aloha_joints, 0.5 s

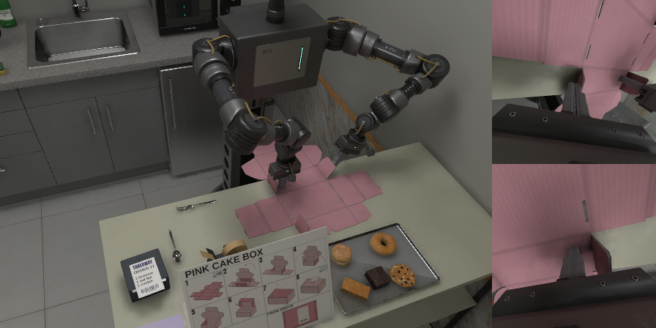R joints 87 6 -118 115 -65 -14 15, 379 -75 15, 0 0 -100, 1 -100 0, 0. L joints 82 46 -113 127 -40 -13 -20, 378 154 52, 1 -50 -87, 1 -87 50, 0. Torso joints 795. Base. Camera 1263 -662 1194, -63 31 -71, 39 92 5
[1.437, 0.801, -1.967, 2.218, -0.700, -0.226, -0.348, 0.00, 1.527, 0.112, -2.052, 2.001, -1.142, -0.236, 0.268, 0.00, 0.795, 0.000, 0.000, 0.000]

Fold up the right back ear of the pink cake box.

[1.531, 0.402, -1.990, 2.172, -0.962, -0.302, 0.093, 0.05, 1.519, 0.111, -2.055, 1.992, -1.136, -0.239, 0.261, 0.00, 0.795, 0.000, 0.000, 0.000]
